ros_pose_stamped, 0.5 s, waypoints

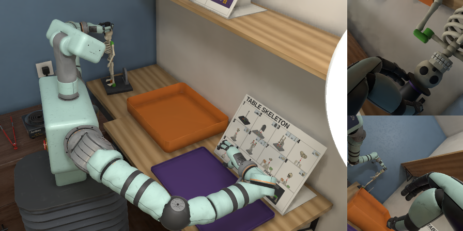R 479 -263 242, -6 76 -64, -5 64 76, 45, tips 13 11 105, 17 68 105, 4 68 106. L 303 738 372, 76 65 1, -65 76 3, 43, tips 13 -11 104, 18 -67 106, 3 -67 105. Base. Camera -21 -1072 1059, 30 76 -57, 94 -35 2
right_pose: {position: {x: 0.4790, y: -0.2630, z: 0.2421}, orientation: {x: 0.035, y: -0.906, z: -0.421, w: 0.016}}
right_gripper: {position: 0.0449}
right_thumb: {thumb_x: 0.0125, thumb_y: 0.0108, thumb_z: 0.1049}
right_index: {index_x: 0.0173, index_y: 0.0683, index_z: 0.1055}
right_middle: {middle_x: 0.0038, middle_y: 0.0682, middle_z: 0.1057}
left_pose: {position: {x: 0.3028, y: 0.7382, z: 0.3723}, orientation: {x: -0.233, y: 0.664, z: 0.255, w: 0.663}}
left_gripper: {position: 0.0426}
left_thumb: {thumb_x: 0.0127, thumb_y: -0.0115, thumb_z: 0.1044}
left_index: {index_x: 0.0178, index_y: -0.0667, index_z: 0.1055}
left_middle: {middle_x: 0.0035, middle_y: -0.0667, middle_z: 0.1054}
base: {forward: 0.0000, left: 0.0000, turn_left: 0.000}

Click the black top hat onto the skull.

right_pose: {position: {x: 0.4790, y: -0.2630, z: 0.2420}, orientation: {x: 0.035, y: -0.906, z: -0.421, w: 0.016}}
right_gripper: {position: 0.0806}
right_thumb: {thumb_x: 0.0124, thumb_y: -0.0184, thumb_z: 0.0986}
right_index: {index_x: 0.0174, index_y: 0.0970, index_z: 0.0992}
right_middle: {middle_x: 0.0037, middle_y: 0.0970, middle_z: 0.1004}
left_pose: {position: {x: 0.2700, y: 0.7114, z: 0.3777}, orientation: {x: -0.233, y: 0.664, z: 0.255, w: 0.663}}
left_gripper: {position: 0.0764}
left_thumb: {thumb_x: 0.0125, thumb_y: 0.0069, thumb_z: 0.1039}
left_index: {index_x: 0.0178, index_y: -0.0854, index_z: 0.1052}
left_middle: {middle_x: 0.0034, middle_y: -0.0857, middle_z: 0.1054}
base: {forward: 0.0000, left: -0.0003, turn_left: 0.000}
